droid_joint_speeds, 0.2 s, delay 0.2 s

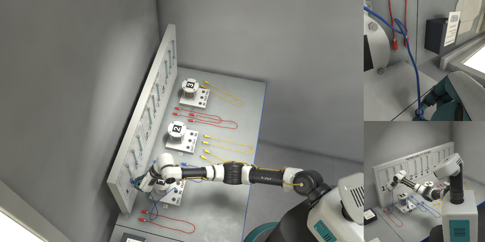R joints 45 45 64 44 -66 -103, 596 -647 191, 48 -67 -56, 53 74 -42, 4, tips 18 34 124, 16 60 126, 7 45 62, -10 43 56, -22 42 50. Torso joints 312. Base. Camera 721 25 1762, -26 -46 -85, -86 51 -1

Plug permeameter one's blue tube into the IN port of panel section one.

[-0.14, 0.06, 0.20, 0.03, -0.02, 0.15, 0.84, -0.009, -0.009, -0.001, 0.004, 0.004, -0.002, 0.000, -0.005, 0.027, 0.000, -0.006, 0.026, 0.000, -0.001, 0.016, 0.000, 0.000, 0.000, 0.00]
